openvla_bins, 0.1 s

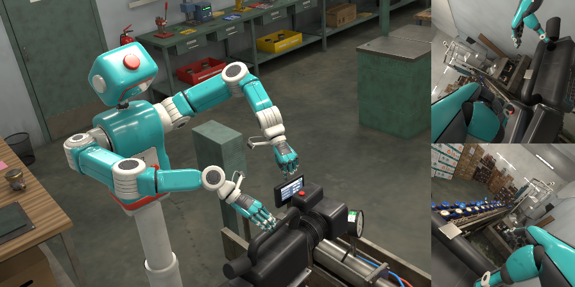R 115 192 1157, 45 76 47, 67 7 -74, 63, tips 10 -8 81, 14 69 82, 3 70 83, -8 70 80, -19 69 68. L 188 90 1259, 17 90 39, -34 -32 88, 0, tips 14 -29 53, 11 -32 82, 4 -29 49, -7 -27 44, -15 -26 39. Camera 2224, -14 -87 -48

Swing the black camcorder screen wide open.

128 128 128 128 128 128 255 128 128 128 128 128 128 128 128 128 128 128 128 128 128 128 127 128 128 128 128 128 0 128 128 128 128 128 128 128 128 128 128 128 128 128 128 128
